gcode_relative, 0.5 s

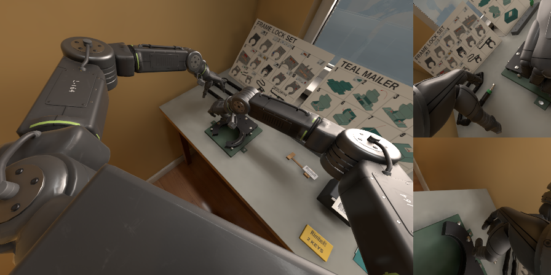R 530 154 855, 22 -2 -97, 11 99 1, 11, tips 14 22 91, 15 57 92, 5 37 63, -8 34 56, -18 33 50. L 633 221 891, 0 0 -100, -76 65 0, 81, tips 13 11 103, 20 -89 104, 6 -90 105, -9 -33 55, -18 -33 50. Base. Camera 118 30 1368, 49 22 -84, 40 -91 0

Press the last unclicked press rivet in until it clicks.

T1 G91 G1 X2.1 Y-1.2 Z-15.3 A0.0 B4.3 C-6.8 S11.6
